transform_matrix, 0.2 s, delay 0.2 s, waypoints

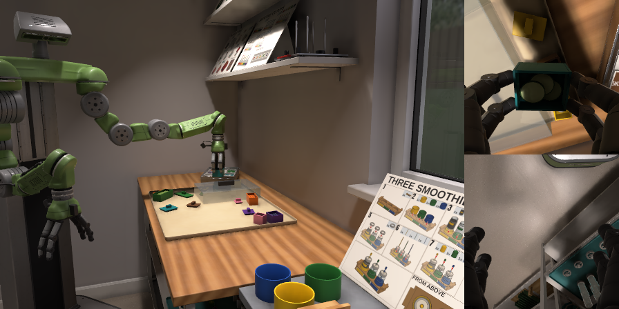R 400 -229 37, 0 0 -100, 0 100 0, 126, tips 18 -74 147, 18 74 147, -18 74 147, -18 -74 147. L 434 658 113, -1 1 -100, -36 93 1, 59, tips 19 38 146, 18 -37 146, -18 -37 146, -18 37 146. Base. Camera 1331 -917 480, -45 88 -16, 89 46 -1
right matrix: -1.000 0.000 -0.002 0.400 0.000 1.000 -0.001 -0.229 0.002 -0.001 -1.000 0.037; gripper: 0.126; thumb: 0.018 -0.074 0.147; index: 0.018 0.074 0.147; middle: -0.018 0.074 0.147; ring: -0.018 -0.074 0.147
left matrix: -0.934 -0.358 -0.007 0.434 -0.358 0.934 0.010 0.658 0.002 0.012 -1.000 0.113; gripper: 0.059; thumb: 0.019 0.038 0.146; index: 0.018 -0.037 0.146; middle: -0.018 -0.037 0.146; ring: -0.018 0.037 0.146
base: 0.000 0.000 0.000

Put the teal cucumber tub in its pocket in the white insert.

right matrix: -1.000 0.001 -0.001 0.400 0.001 1.000 0.000 -0.231 0.001 0.000 -1.000 0.036
left matrix: -0.933 -0.360 -0.008 0.434 -0.360 0.933 0.011 0.655 0.003 0.013 -1.000 0.114; gripper: 0.044; thumb: 0.019 0.027 0.144; index: 0.018 -0.021 0.143; middle: -0.018 -0.021 0.143; ring: -0.018 0.021 0.143
base: -0.004 0.018 0.001
